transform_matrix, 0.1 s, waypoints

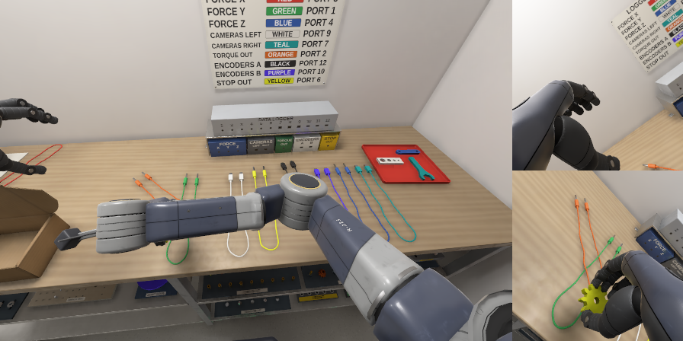R 393 206 1004, 0 0 -100, 98 21 0, 35, tips 16 21 124, 21 70 125, 3 72 125, -12 65 122, -27 67 109. L 450 360 1246, 64 -11 -76, -75 13 -65, 80, tips 15 1 124, 21 -94 126, 4 -94 125, -13 -94 122, -27 -94 107. Base. Head -5 44. Camera 114 -6 1470, 71 -6 -70, -9 -100 0
right matrix: -0.207 0.978 -0.001 0.393 0.978 0.207 0.001 0.206 0.001 -0.001 -1.000 1.004; gripper: 0.035; thumb: 0.016 0.021 0.124; index: 0.021 0.070 0.125; middle: 0.003 0.072 0.125; ring: -0.012 0.065 0.122; little: -0.027 0.067 0.109
left matrix: -0.176 -0.752 0.635 0.450 -0.984 0.134 -0.114 0.360 0.000 -0.645 -0.764 1.246; gripper: 0.080; thumb: 0.015 0.001 0.124; index: 0.021 -0.094 0.126; middle: 0.004 -0.094 0.125; ring: -0.013 -0.094 0.122; little: -0.027 -0.094 0.107
base: 0.000 0.000 0.000
head: -0.088 0.769

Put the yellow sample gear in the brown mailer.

right matrix: -0.206 0.979 -0.001 0.393 0.979 0.206 -0.003 0.206 -0.003 -0.002 -1.000 1.005; gripper: 0.020; thumb: 0.017 0.035 0.121; index: 0.021 0.062 0.123; middle: 0.004 0.066 0.123
left matrix: -0.180 -0.753 0.633 0.450 -0.984 0.139 -0.115 0.360 -0.002 -0.643 -0.766 1.246; little: -0.028 -0.096 0.107
base: -0.003 0.072 0.002
head: -0.090 0.769
